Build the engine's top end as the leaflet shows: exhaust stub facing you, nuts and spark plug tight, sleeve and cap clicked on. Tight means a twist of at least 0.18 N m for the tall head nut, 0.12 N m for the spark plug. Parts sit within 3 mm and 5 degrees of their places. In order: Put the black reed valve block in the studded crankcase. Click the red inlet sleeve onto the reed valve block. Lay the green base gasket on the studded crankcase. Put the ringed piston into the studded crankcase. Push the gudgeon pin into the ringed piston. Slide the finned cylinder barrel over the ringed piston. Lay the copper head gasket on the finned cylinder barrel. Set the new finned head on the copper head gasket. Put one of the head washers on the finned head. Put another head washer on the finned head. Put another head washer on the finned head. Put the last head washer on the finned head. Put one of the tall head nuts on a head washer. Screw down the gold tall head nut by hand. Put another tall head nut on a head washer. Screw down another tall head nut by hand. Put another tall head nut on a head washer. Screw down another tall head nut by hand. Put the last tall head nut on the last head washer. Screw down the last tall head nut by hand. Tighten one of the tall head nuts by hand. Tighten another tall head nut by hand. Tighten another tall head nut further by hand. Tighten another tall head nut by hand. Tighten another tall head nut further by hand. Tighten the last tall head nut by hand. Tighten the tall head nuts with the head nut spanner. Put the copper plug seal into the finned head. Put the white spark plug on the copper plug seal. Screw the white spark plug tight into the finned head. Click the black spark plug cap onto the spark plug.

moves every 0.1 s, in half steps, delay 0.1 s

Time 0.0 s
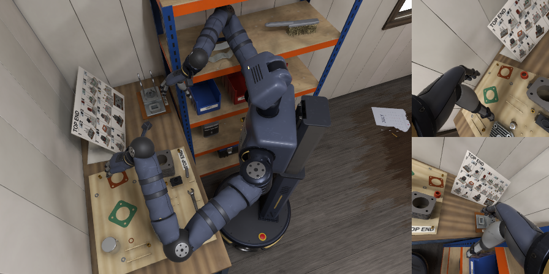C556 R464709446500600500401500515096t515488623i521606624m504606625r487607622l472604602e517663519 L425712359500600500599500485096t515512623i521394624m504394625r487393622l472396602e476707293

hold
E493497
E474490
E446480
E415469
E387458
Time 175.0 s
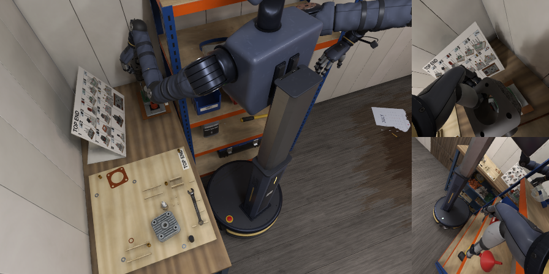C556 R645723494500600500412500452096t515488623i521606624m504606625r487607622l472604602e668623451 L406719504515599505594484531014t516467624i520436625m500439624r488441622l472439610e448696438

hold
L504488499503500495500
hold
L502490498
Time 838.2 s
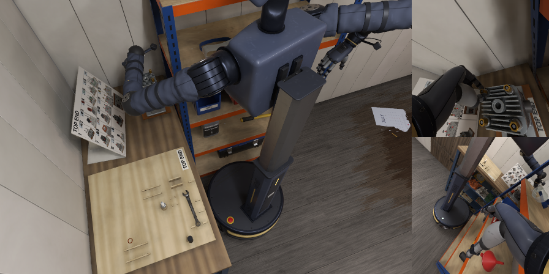C556 R647723491500600500412500452096t515488623i521606624m504606625r487607622l472604602e669623449 L405736512500600500565500424002t515466624i516443625m507455563r490457556l478458551e430683413

Lm500500499
Lt501484494i503517493
Lt502484494l500500499
Li503516493
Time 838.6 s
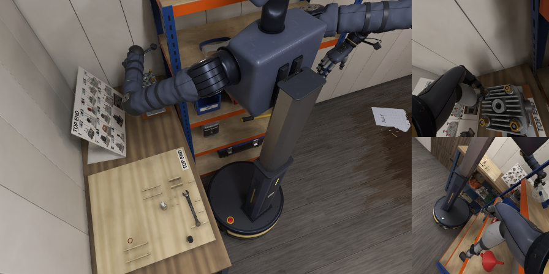C556 R647723491500600500412500452096t515488623i521606624m504606625r487607622l472604602e669623449 L405736512500600500565500424000t515462624i516446625m507455563r490457556l478458551e430683413

hold
hold
L500502500500516500500
L500502500500530500500
L500502500500534500500e488484491
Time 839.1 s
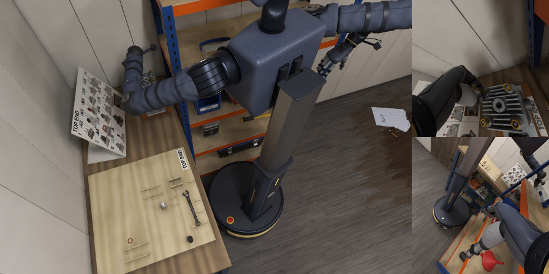C556 R647723491500600500412500452096t515488623i521606624m504606625r487607622l472604602e669623449 L405736512500600500559500420000t516464624i516444625m507455562r490457556l477458550e430683413

L500502500500532500500
L500502500500522500500
hold
hold
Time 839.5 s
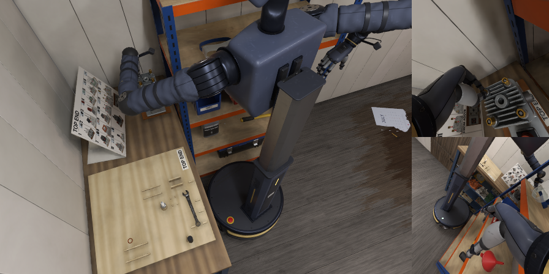C556 R647723491500600500412500452096t515488623i521606624m504606625r487607622l472604602e669623449 L404736512500600500543500410000t518462624i516446625m507455562r490457556l478458550e428680411

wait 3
Lt499488496i502512496
Lt500496499i501504499
Lt500501500i500500499
Lt500501499i500499499
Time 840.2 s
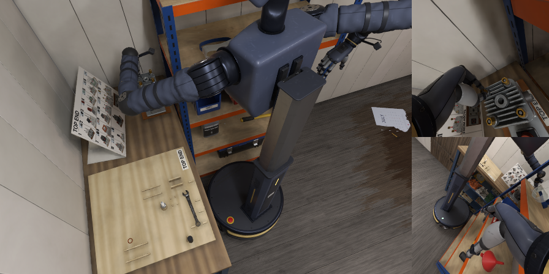C556 R647723491500600500412500452096t515488623i521606624m504606625r487607622l472604602e669623449 L405736512500600500543500410000t518464624i516443626m507455562r490457556l478458550e428680411

Lt500502499i500499499
Lt500503500i500497500m500500501
Lt498510500i499490500m500500502r500500503l500501501
Lt498511500i499489500m500501507r500502506l501502505
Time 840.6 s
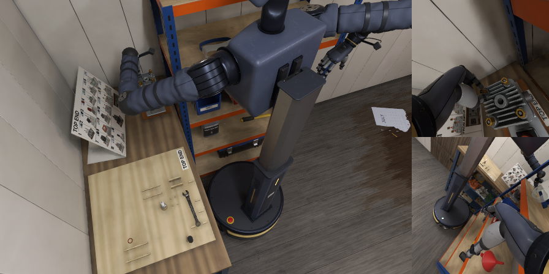C556 R647723491500600500412500452096t515488623i521606624m504606625r487607622l472604602e669623449 L405736512500600500543500410006t518468624i516439625m507455563r490457556l478458550e428680411

Lt498506500i499493500m500501504r500501504l500501504
Lm499501507r500502505l501501506
hold
Lm500500505r500502503l501501504
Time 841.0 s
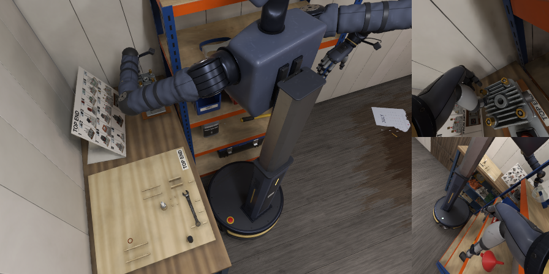C556 R647723491500600500412500452096t515488623i521606624m504606625r487607622l472604602e669623449 L405736512500600500543500410018t516476624i515430625m507456569r490459562l478460555e428680411

Lr500500502l500500502
Li500501500m500500502l500500501
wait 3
L502500500500506498500
L502500500500530498500e490482500
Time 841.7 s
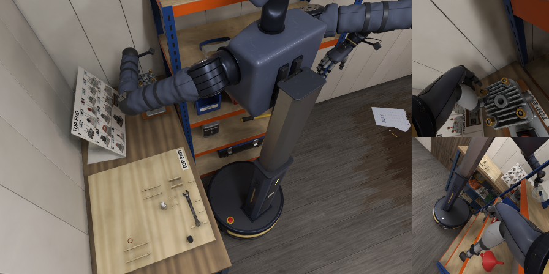C556 R647723491500600500412500452096t515488623i521606624m504606625r487607622l472604602e669623449 L405736512500600500543500410017t515476624i515430625m506457574r490460566l479461559e428680411

L500500498500558500500
L498498499500570500500
L498500500500574500500
L500500502500574500500
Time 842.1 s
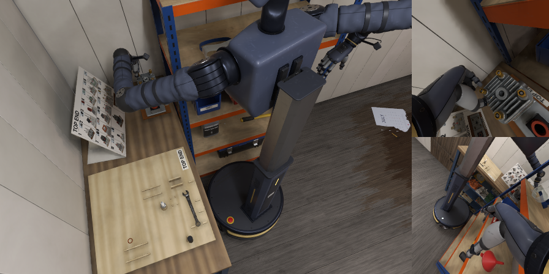C556 R647723491500600500412500452096t515488623i521606624m504606625r487607622l472604602e669623449 L405736512500600499509499400017t515476624i515430625m506457574r490460566l479461559e426677412

L502498501502556500500
L502498501502526500500
hold
hold
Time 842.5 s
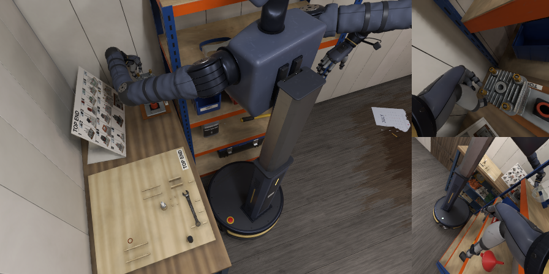C556 R647723492500600500412500452096t515488623i521606624m504606625r487607622l472604602e669623449 L405736512500600500470500405017t515476624i515430625m506457574r490460566l479461559e427677419

hold
hold
hold
hold
